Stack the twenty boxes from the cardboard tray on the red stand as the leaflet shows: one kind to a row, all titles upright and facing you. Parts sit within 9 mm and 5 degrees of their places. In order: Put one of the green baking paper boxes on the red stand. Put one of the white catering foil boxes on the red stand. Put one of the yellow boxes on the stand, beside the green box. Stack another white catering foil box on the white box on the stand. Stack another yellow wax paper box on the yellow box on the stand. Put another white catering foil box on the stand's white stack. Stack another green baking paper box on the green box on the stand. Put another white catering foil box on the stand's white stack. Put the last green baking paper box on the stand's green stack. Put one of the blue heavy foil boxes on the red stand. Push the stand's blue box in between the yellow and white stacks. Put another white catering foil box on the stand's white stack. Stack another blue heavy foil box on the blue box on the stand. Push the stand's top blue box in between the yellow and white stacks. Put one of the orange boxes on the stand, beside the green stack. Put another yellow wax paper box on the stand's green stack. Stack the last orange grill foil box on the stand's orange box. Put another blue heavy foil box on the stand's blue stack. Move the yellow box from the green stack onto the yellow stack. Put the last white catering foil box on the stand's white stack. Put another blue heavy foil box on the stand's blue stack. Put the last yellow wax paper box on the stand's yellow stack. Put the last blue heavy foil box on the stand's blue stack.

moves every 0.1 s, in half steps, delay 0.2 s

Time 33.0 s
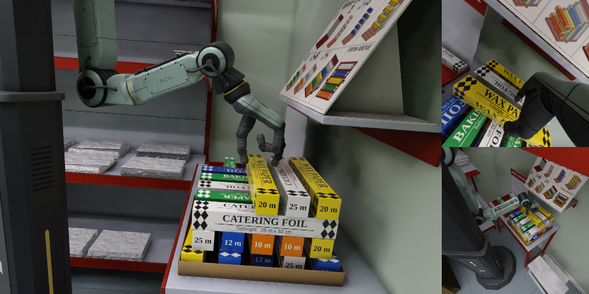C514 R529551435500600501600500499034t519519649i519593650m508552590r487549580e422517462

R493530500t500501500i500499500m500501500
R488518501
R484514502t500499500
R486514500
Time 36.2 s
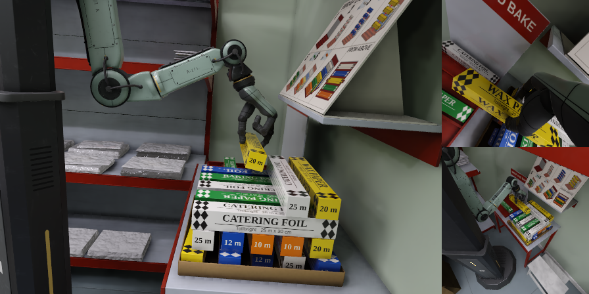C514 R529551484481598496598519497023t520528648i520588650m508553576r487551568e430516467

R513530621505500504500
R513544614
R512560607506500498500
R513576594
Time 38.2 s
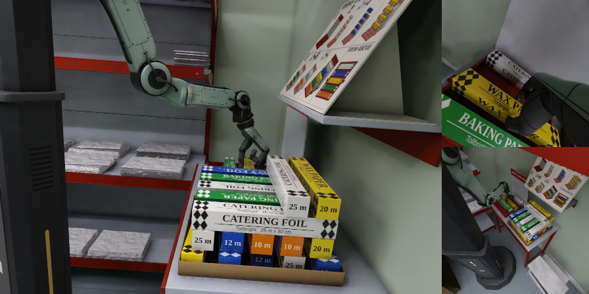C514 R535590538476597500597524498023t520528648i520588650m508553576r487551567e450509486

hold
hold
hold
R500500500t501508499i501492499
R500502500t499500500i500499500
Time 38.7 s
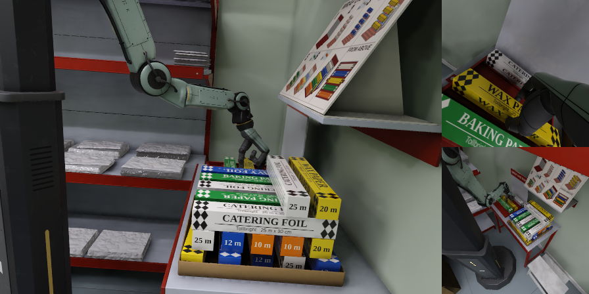C514 R535591538477597500597523498023t520528648i520588650m508553576r487551567e449510486

Rt500499500i500501500
Ri500501500
Rt500500499i500501500
R500498500i500501500
R499490498t500496500i500505500m500500501r500500501
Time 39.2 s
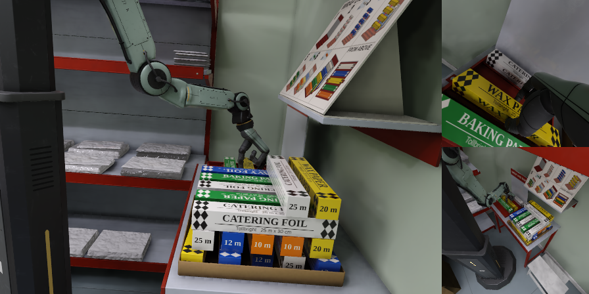C514 R535591538477597500597523498026t519526649i520589650m508553576r487551567e449509486

R497480500t500493500m500499506r500498506
R497472500t500492500i500503500m500500507r500499506
R500470493t500496500m500500507r500499507
R502472464t500500501i500499500m500500507r500499506
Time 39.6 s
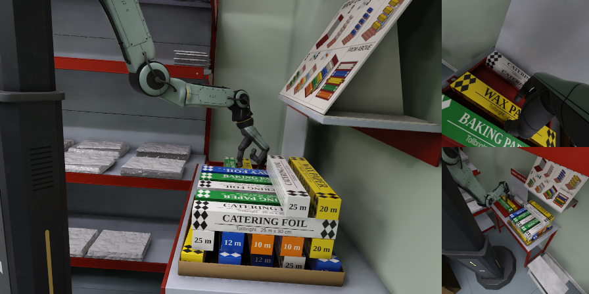C514 R535587538478597500597522498034t519520648i520594650m508552581r487549572e448510486

R504472433499500498500t500501500m500500506r500499505
R505464408499500496500r500500504
R505454393500500490500t500501500r500500502
R504448389498500484500
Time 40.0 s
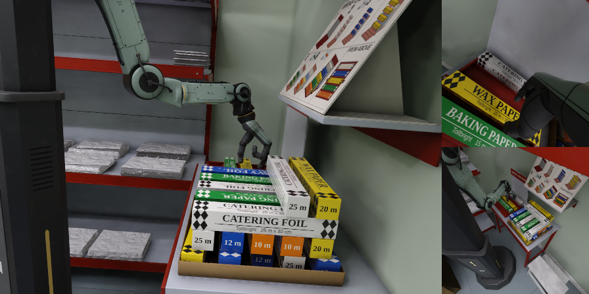C514 R536581528479598500598521498034t519519649i520593650m508552589r487548578e445512481

R503444390495498479500
R500440394494498475500
R499438395493498470500
R497436396490498465500
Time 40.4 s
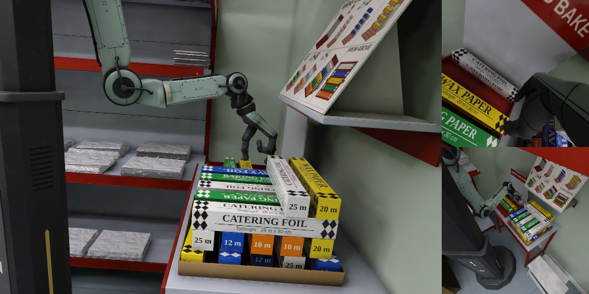C514 R537568501495600499600505499034t519520649i520593650m508553589r487548580e429516469

R496438395488498462500
R498450391483498463500
R500466387481498467500
R505488386483498476500
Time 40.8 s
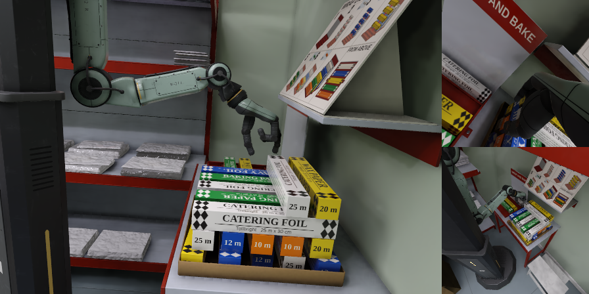C514 R538554477522597491598478502034t519520649i520593650m508553589r487548580e412517463

R511504384486498483500
R515516386489498491500
R517518387
R515514401496500498500
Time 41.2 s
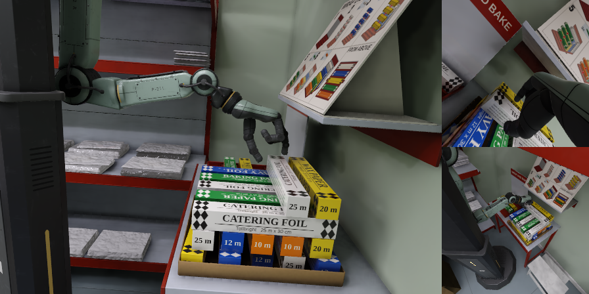C514 R540554452535592483594466507034t519520649i520593650m508553589r487548580e407517466

R513510419
R508506453
R503502483
hold
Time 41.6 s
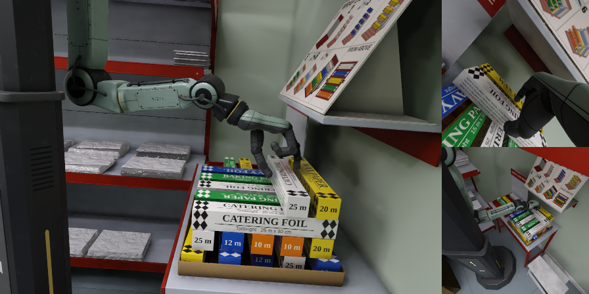C514 R543556435536592482593465508034t519520649i520593650m508553589r487548580e413517466

hold
hold
hold
R500514500t500498500i500502500
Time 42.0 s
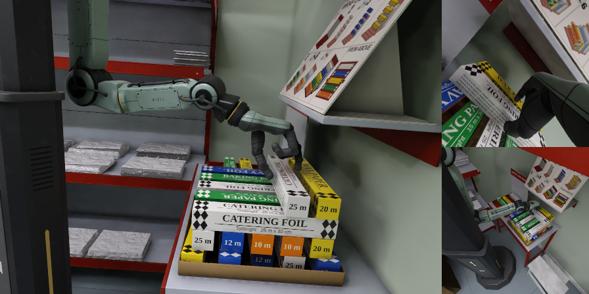C514 R543556434536592481593465507034t519520649i520593650m508553589r487548580e413517466

R498526501
R497524502t500498500
R494518502
R493512500500500503500
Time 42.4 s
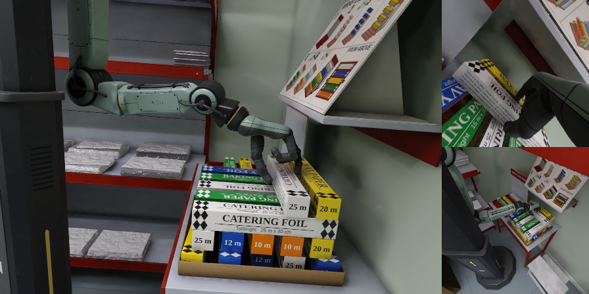C514 R543560435536592481593465507036t519518649i520595650m508553589r487548580e413517466

R494510499500500507500
R497502502500504520500i500497500
R498494504500506534500
R498488504500508542500
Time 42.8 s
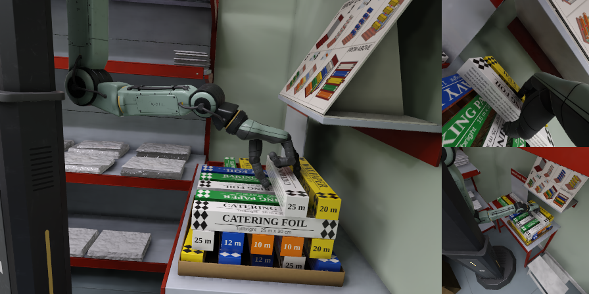C514 R542562435529594480596472506037t519518649i519597650m508553589r487548580e415517465

R500490503500510542500i500497500
R498492501501508539500i500497500
R497492502499506533500i500496500
R497494502500504520500
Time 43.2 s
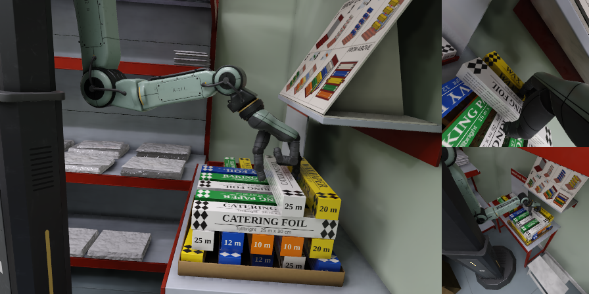C514 R540560435498598480600502500037t519518649i519596650m508553589r487548580e428517462

Ri501496500
hold
hold
hold
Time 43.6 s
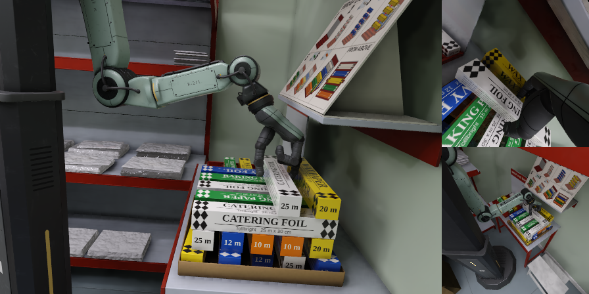C514 R540560436489597480599510498036t519518649i520594650m508553589r487548580e433516461

hold
Ri500499499
R498500501
hold
Ri500499500
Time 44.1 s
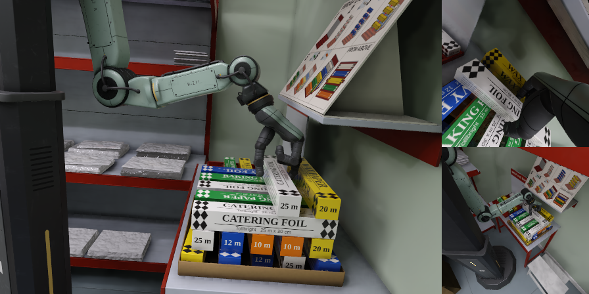C514 R539560436489597480599510498036t519518649i520593649m508553589r487548580e433516461

Ri500500501
hold
R503498500t500503500
R510498500t500505500
R513500501i500501500
Rt500504500i500501500
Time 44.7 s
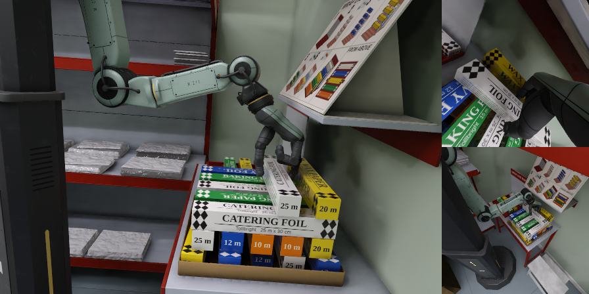C514 R540559436489597480599510498034t519520649i520594650m508553589r487548580e434516461

Rt500504500
Rt500504500
R502498499t500500499i500498500
Rt500504499i500493499m500500499r500500499
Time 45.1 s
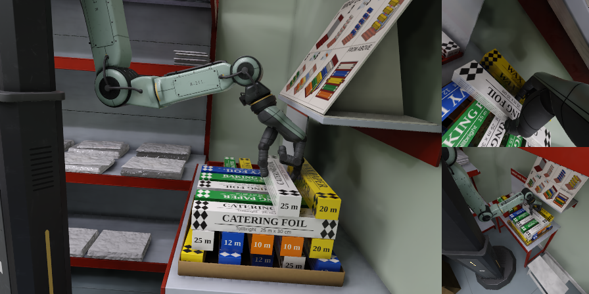C514 R541560436489597480599510498031t519524649i520595650m508553589r487548580e434516461

Rt501510498i501488498m500500496r500500496
Rt501516497i502484497
Rm500500496r500500496
Rt501515497i502486498m500500496r500500497
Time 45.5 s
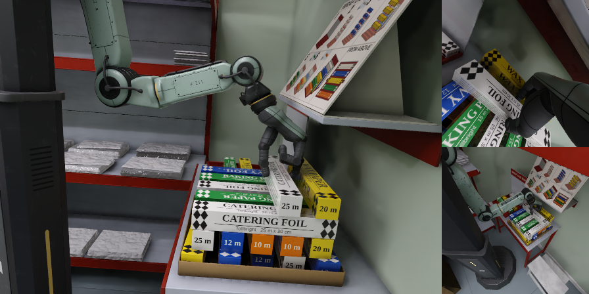C514 R541560436489597480599510498025t520526648i520588649m508553587r487548577e435516461

R498492504m500500496r500500497
R495476506500498500500m500500496r500500497
R479470522500492500500t501515497i502485497m500500496r500501497
R455476547500482503500r500501497
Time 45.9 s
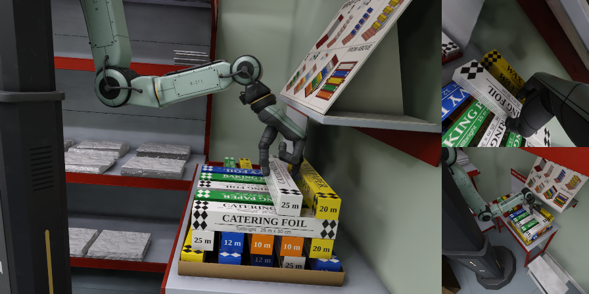C514 R541557436490597480599510499023t520527648i520588650m508553581r487548573e434516461

R430484567498470504500i501485497m500500497r500501497
R417486579498458504500
R416488585498450504500m500501498r500501498
R422492580499446506500
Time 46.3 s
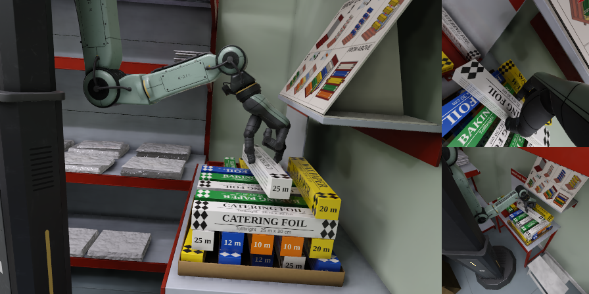C514 R530554447492597477598512516023t520528648i520588650m508553578r487550569e426517463

R436496573498444504500
R447498567496444505500m500500499r500502499
R458500565495444503500
R465502562495444503500
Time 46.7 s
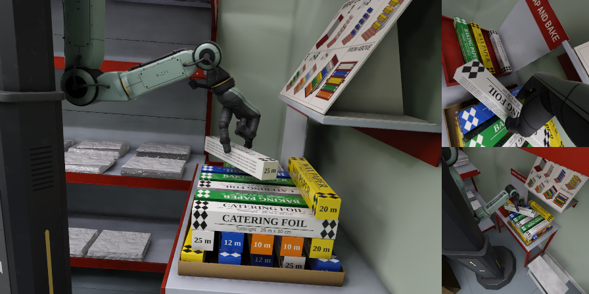C514 R513552466502596472580516558024t520528648i519588650m508554576r487551568e409517465

R473504559494444502500
R482508557492444503500
R491510556491444501500
R500510554491446501500
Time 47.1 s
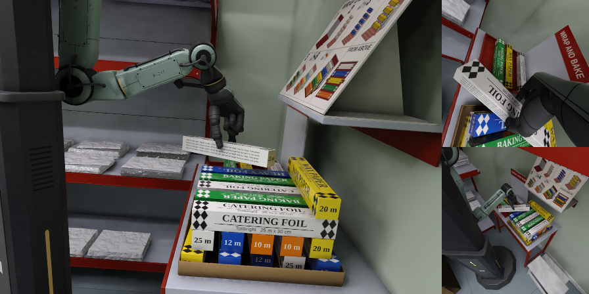C514 R507553479513594469549521585024t520528648i519588650m508554576r487552567e407517464

R505510555491446501500
R511510556490444500500
R517512554490444500500
R524514554490446500500
